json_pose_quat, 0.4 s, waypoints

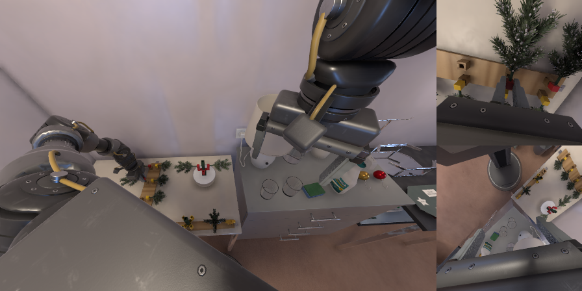R 317 -1 649, 0 0 -100, 0 100 0, 110. L 298 657 71, 4 -5 -100, 86 52 1, 15. Base. Camera 120 39 868, 59 32 -74, 48 -88 0
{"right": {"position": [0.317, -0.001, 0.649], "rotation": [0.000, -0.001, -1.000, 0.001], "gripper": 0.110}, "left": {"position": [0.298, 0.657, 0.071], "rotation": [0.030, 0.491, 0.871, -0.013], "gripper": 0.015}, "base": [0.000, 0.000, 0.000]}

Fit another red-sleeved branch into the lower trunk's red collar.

{"right": {"position": [0.317, -0.002, 0.649]}, "left": {"position": [0.326, 0.637, 0.156], "rotation": [0.027, 0.546, 0.838, -0.017], "gripper": 0.009}}
